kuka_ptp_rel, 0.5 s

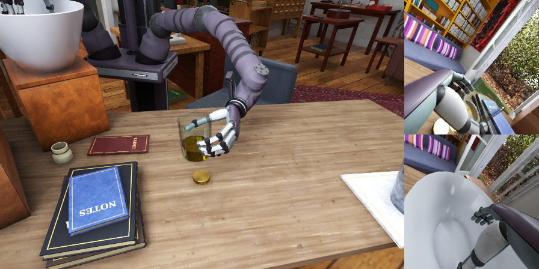R joints -21 14 20 105 -54 55 62, 569 -16 368, 0 0 -100, 100 0 0, 114, tips 15 -24 137, 21 109 141, 4 109 141, -13 110 136, -28 111 118. L joints 45 57 11 45 69 50 -33, 763 510 144, 54 -80 -26, -84 -54 -6, 75, tips 16 2 140, 21 -88 141, 4 -89 140, -13 -87 136, -28 -85 120. Torso joints 460. Camera 1277 608 503, -82 -13 -56, -18 98 3

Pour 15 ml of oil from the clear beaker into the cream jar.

L: PTP_REL {A1 -8.81, A2 -0.28, A3 -2.66, A4 -0.28, A5 -8.52, A6 8.25, A7 -1.85}
L: GRIP(59.9)
L: SET_thumb({thumb_x -0.9, thumb_y 0.6, thumb_z 0.0})
